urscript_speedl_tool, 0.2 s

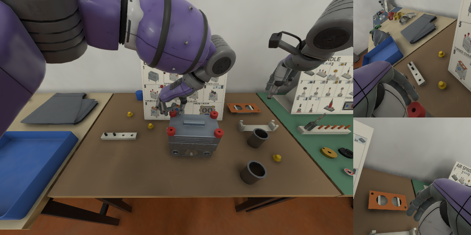R 323 220 349, 0 100 0, 54 0 84, 38, tips 15 20 124, 24 73 125, 6 73 125, -10 40 66. L -14 288 318, 0 100 2, 100 1 -6, 30, tips 15 -24 124, 24 -69 125, 6 -69 125, -10 -40 66. Base. Head 0 45. Camera 1264, 0 71 71, 100 0 0

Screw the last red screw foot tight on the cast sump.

speedl(in_tool([0.000, 0.000, 0.000, 0.00, 0.00, 0.00]), a=5) # right
rq_move(153) # right
set_thumb([0.000, 0.000, 0.000]) # right
set_index([0.000, 0.000, 0.000]) # right
set_middle([0.000, 0.000, 0.000]) # right
set_ring([0.000, 0.000, 0.000]) # right
speedl(in_tool([0.005, 0.000, -0.005, -0.01, 0.00, 0.34]), a=5) # left
rq_move(196) # left
set_thumb([-0.001, -0.022, 0.000]) # left
set_index([0.000, 0.017, 0.000]) # left
set_middle([0.000, 0.018, 0.000]) # left
set_ring([0.000, 0.000, 0.000]) # left
set_base([0.000, 0.000, 0.00])
set_head([0.00, 0.00])
